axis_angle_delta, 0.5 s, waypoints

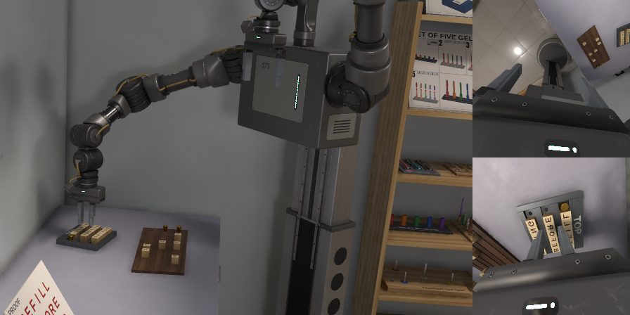R 495 -473 829, 1 -1 -100, 60 -80 1, 26. L 299 104 1378, 0 0 -100, 0 -100 0, 110. Camera 1383 1297 1562, -63 -74 -24, -77 63 8

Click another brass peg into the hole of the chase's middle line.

right position: -11.5 2.1 0.0; rotation: 0.72 0.68 -0.12 0.4
left position: 0.0 0.0 0.0; rotation: -0.01 -0.32 0.95 0.1
